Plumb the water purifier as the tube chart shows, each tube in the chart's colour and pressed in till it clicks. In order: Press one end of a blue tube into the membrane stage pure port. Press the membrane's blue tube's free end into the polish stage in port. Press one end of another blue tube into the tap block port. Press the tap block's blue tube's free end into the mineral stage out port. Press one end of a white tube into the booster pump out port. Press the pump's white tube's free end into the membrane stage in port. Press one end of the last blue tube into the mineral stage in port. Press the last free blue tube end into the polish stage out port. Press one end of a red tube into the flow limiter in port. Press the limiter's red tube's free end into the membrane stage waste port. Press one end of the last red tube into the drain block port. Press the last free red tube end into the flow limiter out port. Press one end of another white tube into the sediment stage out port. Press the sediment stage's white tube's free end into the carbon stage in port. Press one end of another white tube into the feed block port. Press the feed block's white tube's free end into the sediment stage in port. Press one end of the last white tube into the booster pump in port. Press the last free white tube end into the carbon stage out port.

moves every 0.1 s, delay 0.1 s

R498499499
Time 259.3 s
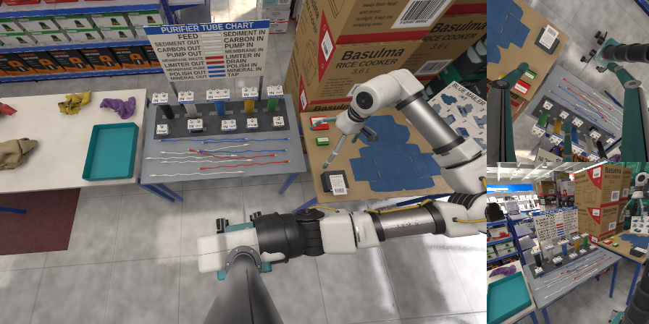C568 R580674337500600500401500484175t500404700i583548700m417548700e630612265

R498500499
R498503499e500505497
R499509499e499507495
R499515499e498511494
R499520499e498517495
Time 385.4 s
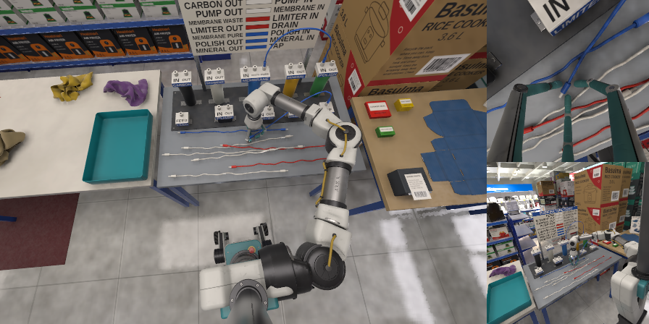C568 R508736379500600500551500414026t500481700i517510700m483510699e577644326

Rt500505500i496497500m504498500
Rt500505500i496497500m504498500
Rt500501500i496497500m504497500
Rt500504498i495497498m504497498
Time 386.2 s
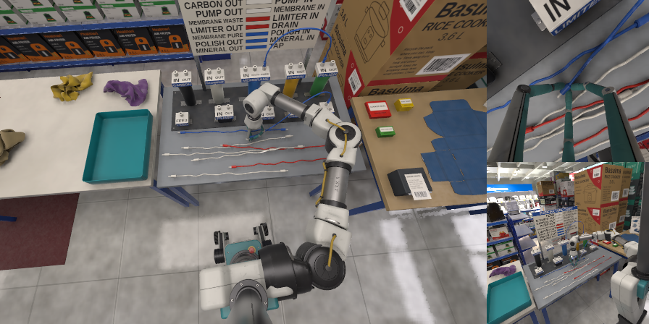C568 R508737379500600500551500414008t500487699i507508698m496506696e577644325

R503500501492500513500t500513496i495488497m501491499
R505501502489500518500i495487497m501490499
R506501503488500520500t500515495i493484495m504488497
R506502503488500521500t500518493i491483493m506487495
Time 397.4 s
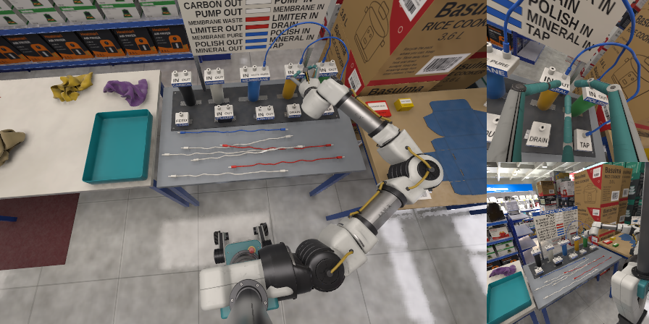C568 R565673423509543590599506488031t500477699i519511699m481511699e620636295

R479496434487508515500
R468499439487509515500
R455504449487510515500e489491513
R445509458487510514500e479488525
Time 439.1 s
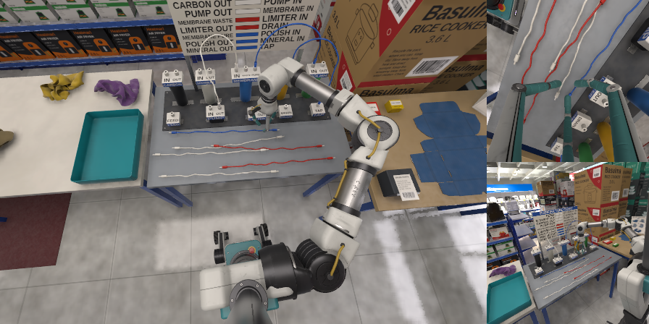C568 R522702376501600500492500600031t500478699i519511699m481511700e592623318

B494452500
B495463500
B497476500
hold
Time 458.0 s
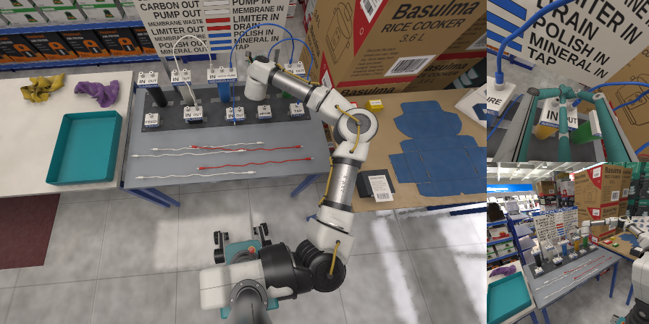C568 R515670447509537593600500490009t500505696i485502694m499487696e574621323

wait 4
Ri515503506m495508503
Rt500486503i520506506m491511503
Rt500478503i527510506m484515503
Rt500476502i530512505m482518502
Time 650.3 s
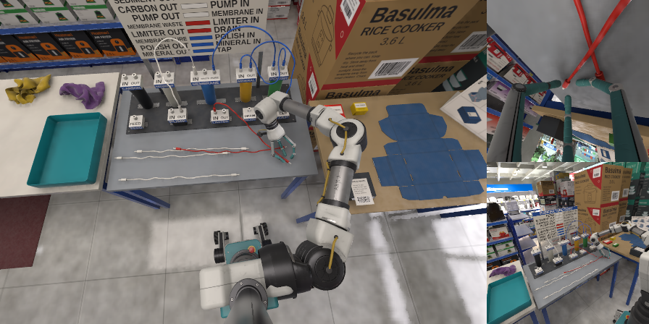C568 R551733348543579457571500570036t500477699i525513700m481511699e579639325

R513487490515500515500i508502502
R514487489516500516500i501501500
R514487488516500516500i487497498
R514487488515500516500i484496497
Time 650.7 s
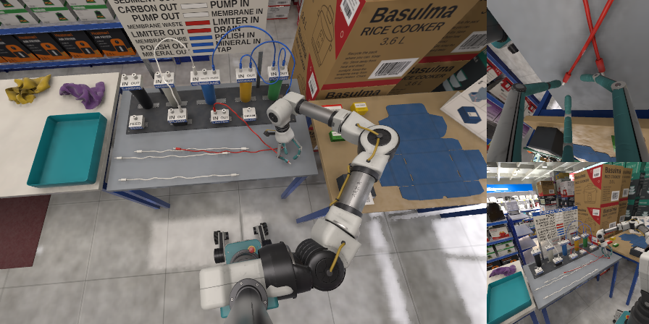C568 R554730347529592472571500571042t500477699i535516702m481511699e596633315

R514488488515500516500i487496498
R514489488515500515500
R513490488515500515500
R511491490513500513500
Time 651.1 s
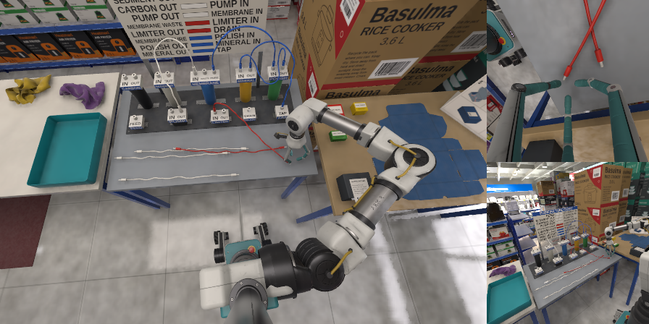C568 R558727344512599489571500571032t500477699i520511700m481511699e615633300

R508492492510500510500
R504495495506500506500
hold
hold
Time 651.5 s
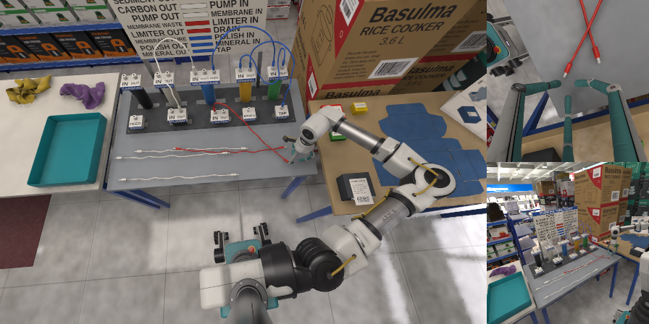C568 R559726343500600500571500571032t500477699i520511700m481511699e625637287

hold
R497500500
R486510504500495500500e490497514
R475521509500491500500
R474530510499490500500
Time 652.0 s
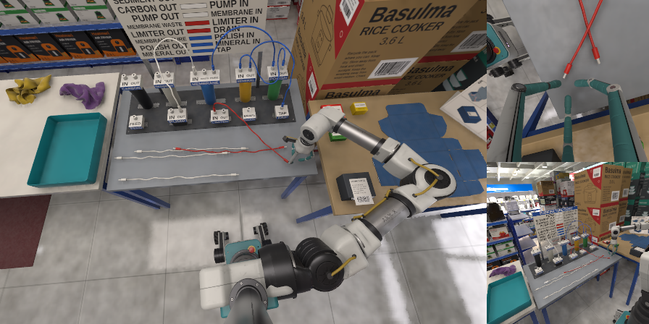C568 R558726344500600500570500571032t500477699i520511700m481511699e625637287

R481532507
R491523503500497500500
hold
hold
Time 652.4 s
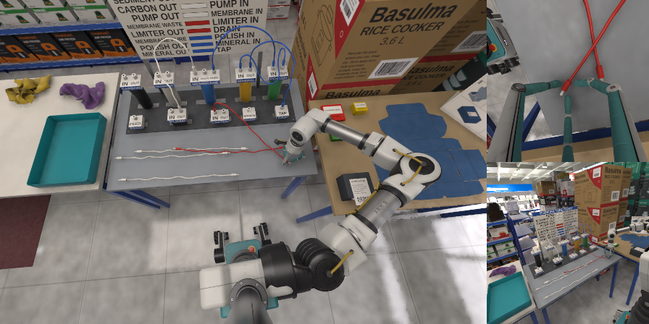C568 R552736346500600499564501577032t500477699i520511700m481511699e620637295

R499500498
hold
hold
Rt500505500i496497500m503498500
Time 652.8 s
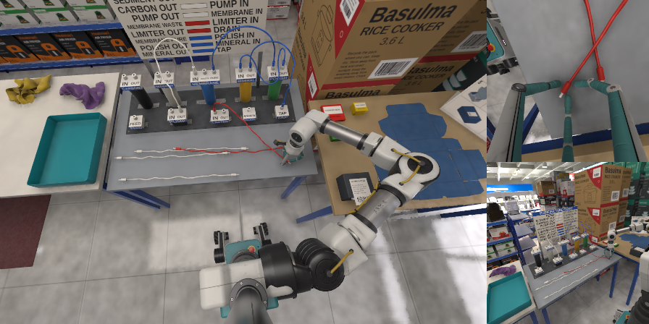C568 R552737346500600500563500577031t500478699i519512699m481511699e619638296

hold
Rt500505500
Rt500505500i496498500m503498500
Rt500505500i496498500m503498500
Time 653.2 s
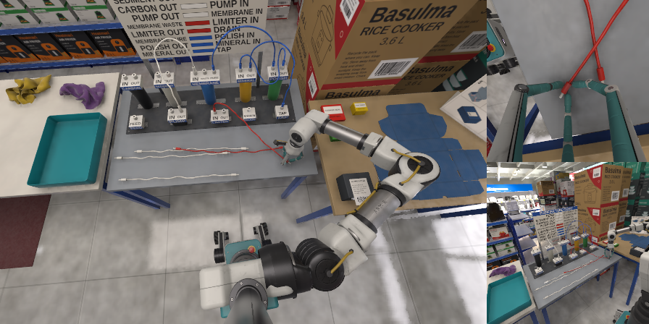C568 R552737346500600500563500577023t500482699i515509699m484509699e620638296

Rt500505500
Rt500501500i501500500m503498500
Rt500505498i495496498m505497498
Rt500512495i486491494m514492494
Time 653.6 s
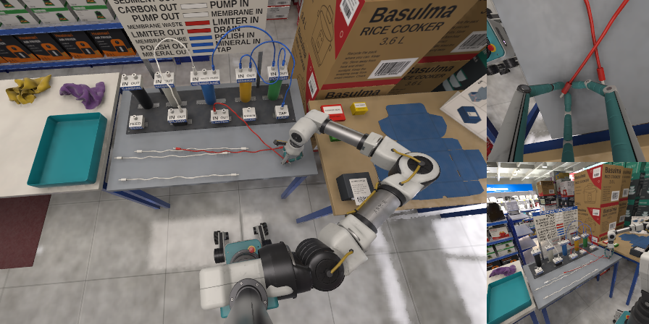C568 R552737346500600499563501577019t500485700i514509699m486508699e620638296

Rt500519493i477486490m521487491
R499500500498500497500t500519493m520485491
R497500502493500491500t500521492i488486494m511487494
R495501503489500485500t500519493i485487492m514488493
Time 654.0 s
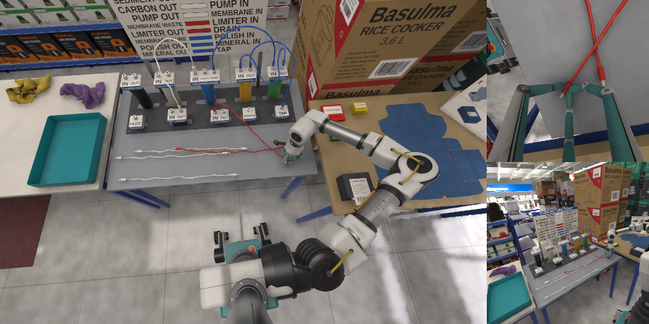C568 R552737347501600498564500577006t500487699i505506696m495507696e619638296

R494501504486500482500
R494502503485500481500
R494502503485500481500
R495503503485499480500e445501538
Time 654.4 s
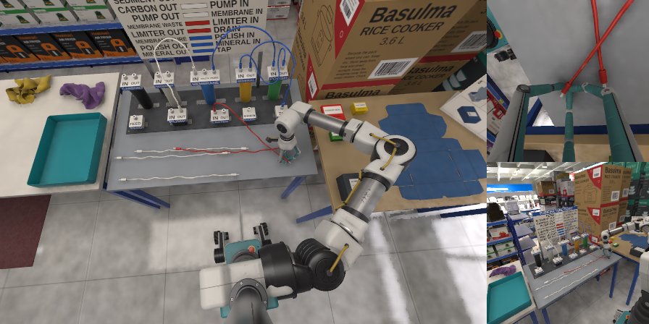C568 R552737347520596483564501577006t500487698i504507696m495507696e606635309

R495503503485499480500e443504535
R495504502485500480500e442509532
R495504502485500480500e443514528
R496504501488500484500e452516522
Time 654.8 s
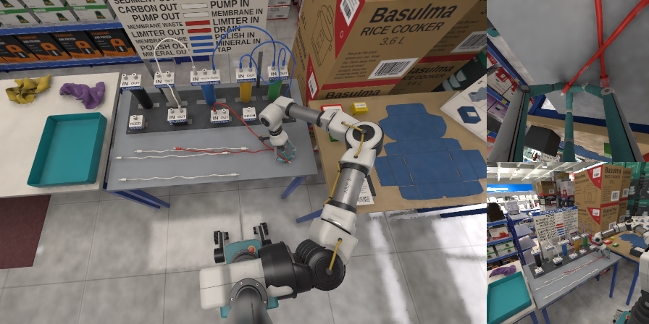C568 R552737347540585467563500577006t500487698i503507696m495507696e589636321

R497503500492500490500
Ri487487494
hold
hold
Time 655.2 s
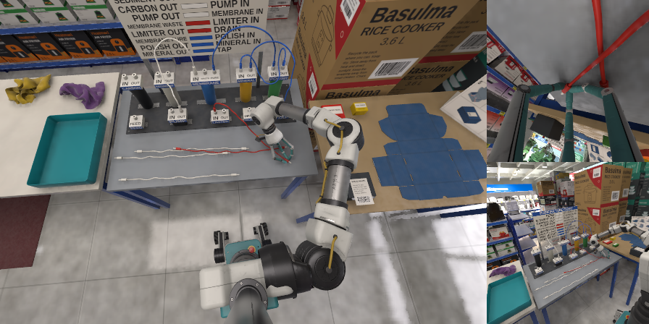C568 R552737347550577459564500577006t500487698i503507696m495507696e577639326

hold
R500483498504500500500t500529488i476479486m526481485
R499465498508501501500t500537482i467474477m536476476
R493446501513502503500i466473476m536475476
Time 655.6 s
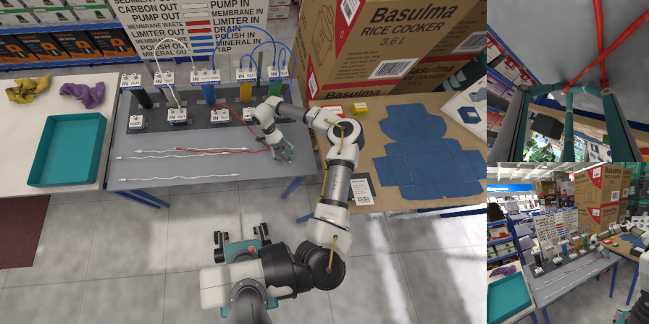C568 R552735346550577460563499577006t500487698i503507696m495507696e577639325

R484439505517503505500t500537482i465472476m537475476
R471444514520504506500e507463489
R460453522522505506500
R452461527522505506500
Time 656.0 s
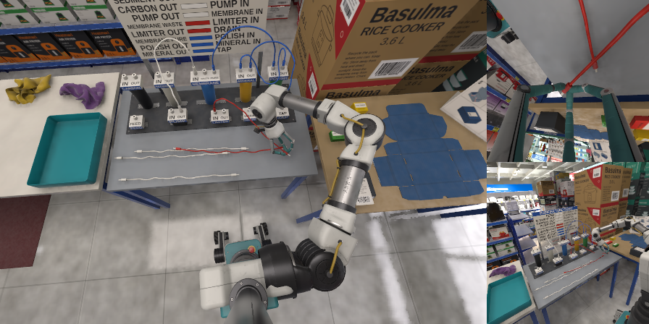C568 R546718351544586475567487574005t500488698i503507696m496507696e583626321

R448465529523505507500
R448467529523505508500
R448466529523505509500
R448467529523505509500
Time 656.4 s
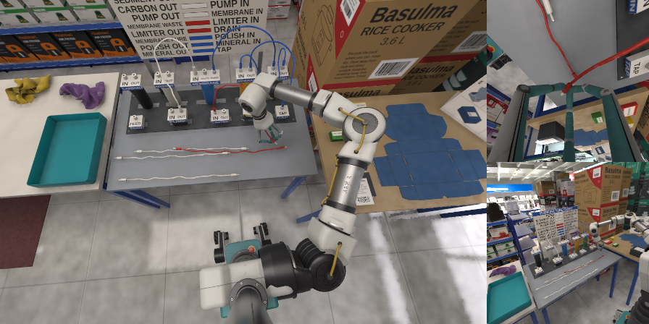C568 R529707362536593496572475564005t500488698i503507696m496507696e578618321

R448467529523505510500e479480499
R448468529523505510500
R448468529523505511500
R448469529523505511500
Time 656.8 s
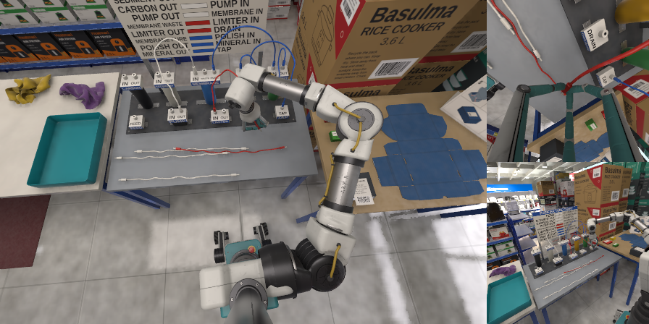C568 R511697374527595519579467552005t500488698i503507696m496507696e571611320

R448469529523505512500t500536483i466471475
R448469529522505512500
R448469529522505512500
R448470529522505513500
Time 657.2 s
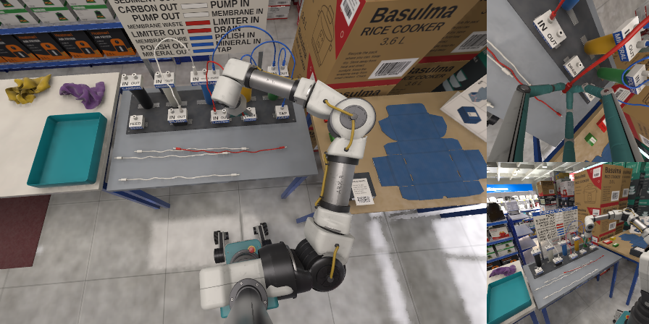C568 R494686386516590541586467538005t500488698i503507696m496507696e563606320

R448470529522504513500
R448470529522504514500
R448471529521503514500
R449472531521503514500e470496499
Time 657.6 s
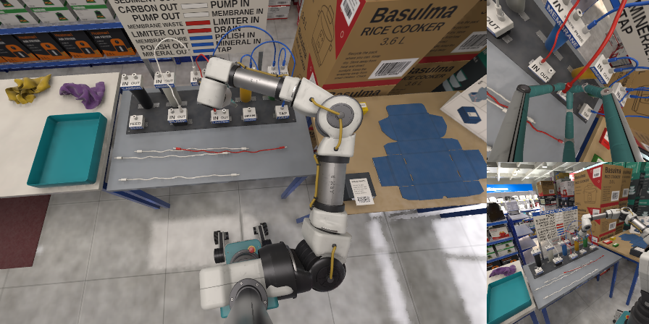C568 R476676397507579561592472526005t500488698i503507696m496507696e554604320

R451474533521503514500
R456478539521503515500
R461485546521502515500
R471494556520501515500
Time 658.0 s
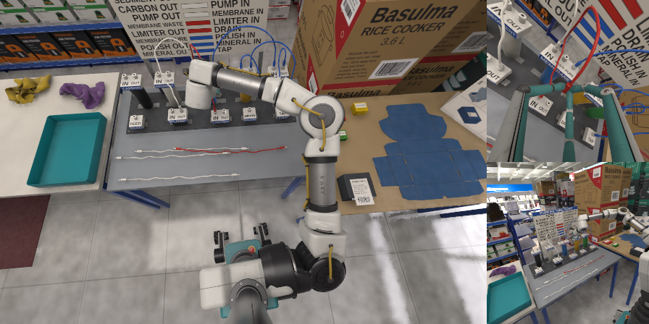C568 R460667411498563578597482517005t500488698i503507696m496507696e544602320

R479501562519501515500
R486506564517501514500
R490510560516500512500
R494514543512500508500i466470475
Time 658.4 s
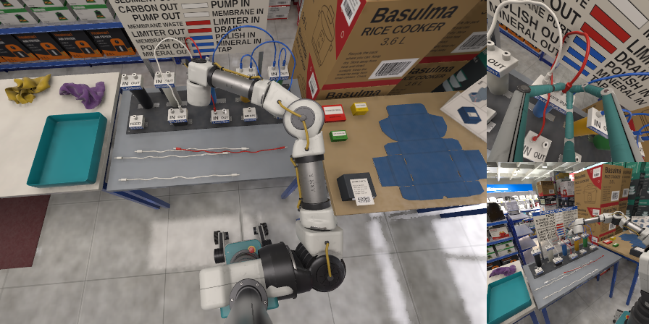C568 R453666432491545589599496513005t500488698i503507696m496507696e536610323

R497517524507500505500
R499513509
hold
R500501500501500500500
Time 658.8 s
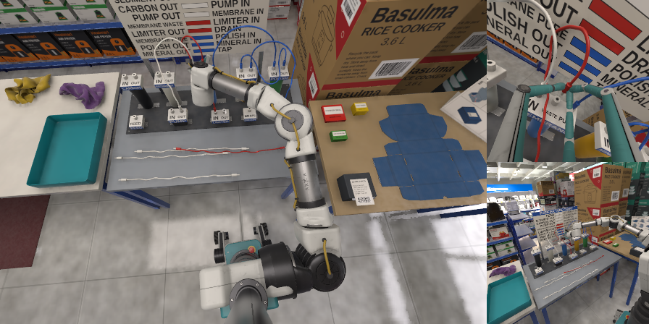C568 R452671441488537592599500512005t500488698i503507696m496507696e532618325

hold
hold
R499504498499499499500
R498508497497499499500
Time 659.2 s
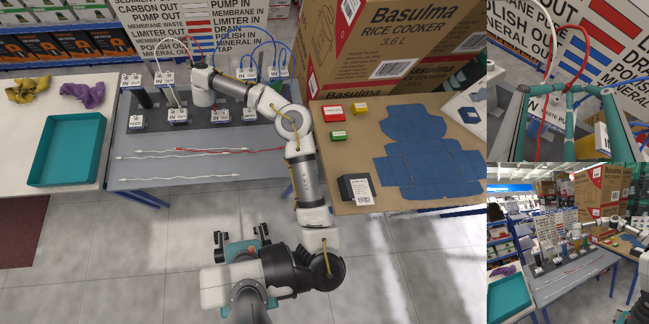C568 R452671441488537592599500512005t500488698i503507696m496507696e532619325

R498512498
R499512499498500499500
R499510500
R499507502
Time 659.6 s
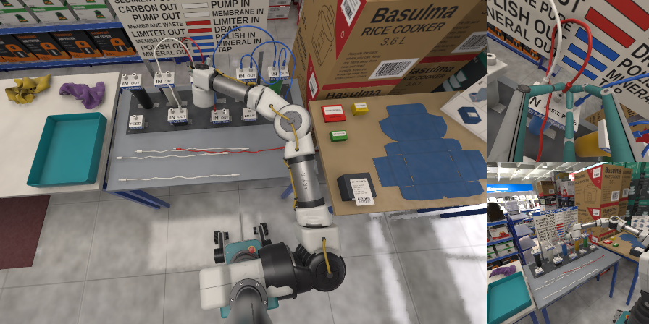C568 R452675441488539591599499513005t500488698i503507696m496507696e532620326

R499505500i466469474e493503500
R499504498e497503500
Re497502500
hold
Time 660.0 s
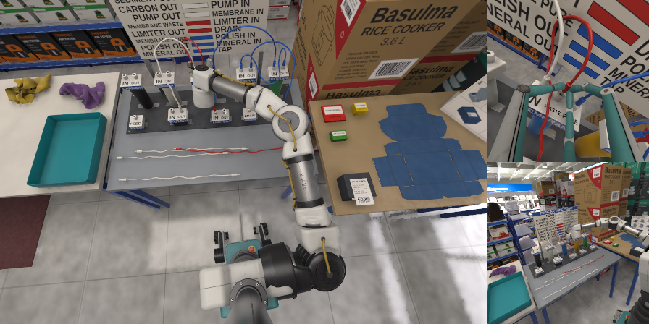C568 R451677442488539591599499513005t500488698i504506696m497507696e531621326

R499503499
hold
hold
R499497498
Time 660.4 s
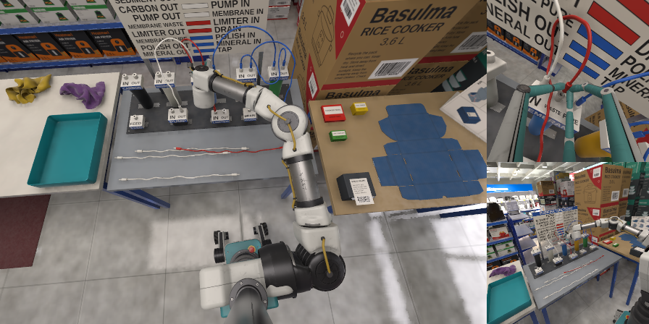C568 R451677442488539591599499513005t500488698i504506696m497507696e530621327

R499492498
R499492498498500500500
R499493498497500501500
R499497497497500500500
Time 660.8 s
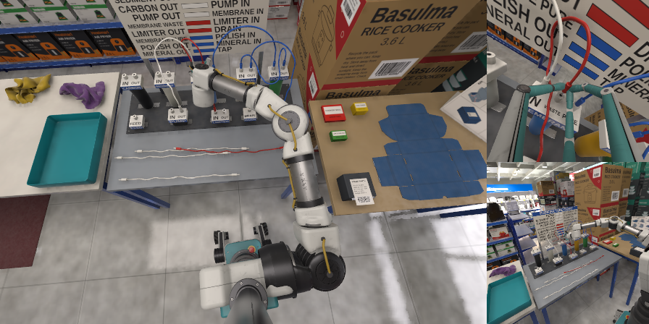C568 R451675441488540591599499513005t500488698i504506696m497507696e531620326

R499502498
R499504499499500500500
R499504500
R499504500
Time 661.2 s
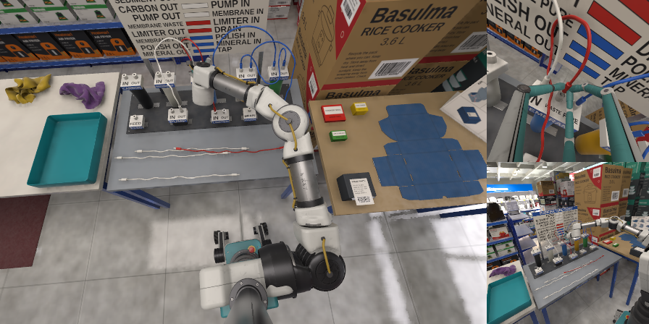C568 R451676441488543590599500513005t500488698i504506696m497507696e531621326

R499504499
hold
R500503498t500536484i464470474
hold
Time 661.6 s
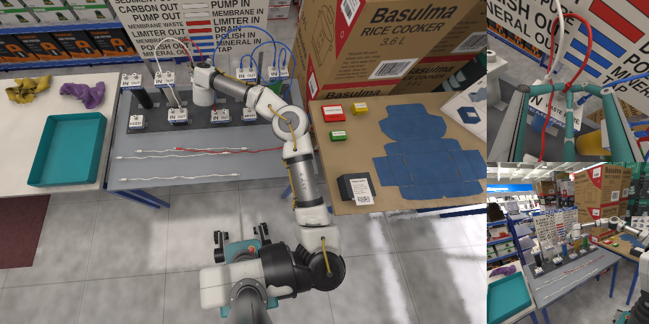C568 R451677442488542590599500513005t500488698i504506696m497507696e531622326

hold
hold
R500505499
R501510499
R501514499
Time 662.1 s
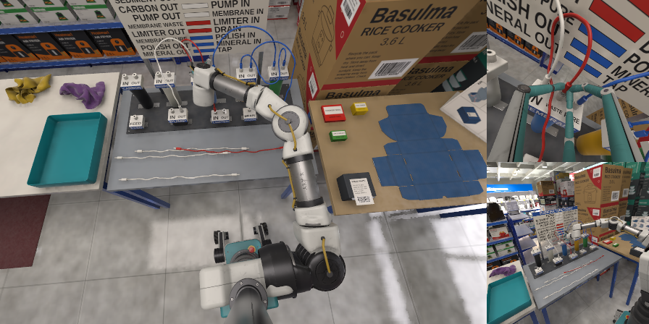C568 R451678442488542590599501513005t500488698i504506696m497507696e531622327

R501516499
R501517498
R501519499
Ri462472473
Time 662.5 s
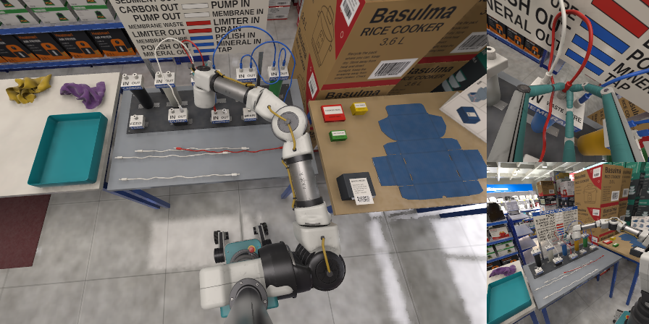C568 R451680442488541590599501513005t500487698i505506696m499506696e531623328

Rt500538482i461475475
hold
hold
R500507501m531475477
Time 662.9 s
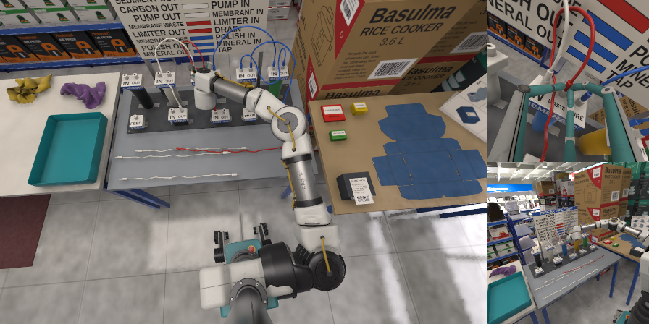C568 R451682443487541590599501513006t500488698i507506697m501507695e530624329

R500504501
R500500500
R500497500
R500497500
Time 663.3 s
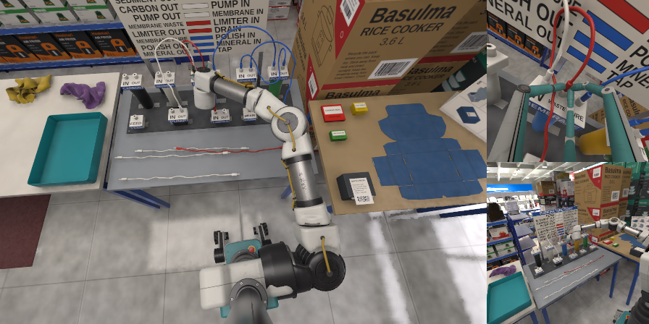C568 R451681442488542590599501513005t500488698i507506697m500507696e530624328

hold
hold
Rt500528488i469480483m525480484
Rt500510497i489493496m509493496
